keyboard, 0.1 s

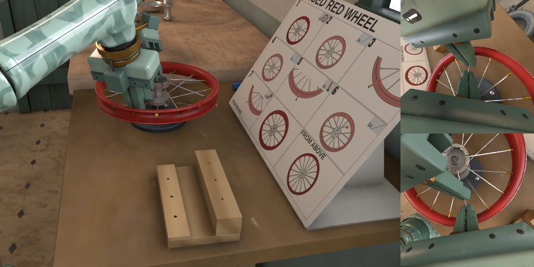R -107 331 666, 11 94 33, 95 -1 -32, 2. L -96 325 701, 29 77 -57, -75 55 37, 0. Base. Camera 406, 2 50 87, 100 -3 0

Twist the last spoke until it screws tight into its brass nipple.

R> x2 L> k1 e1 l3 z10
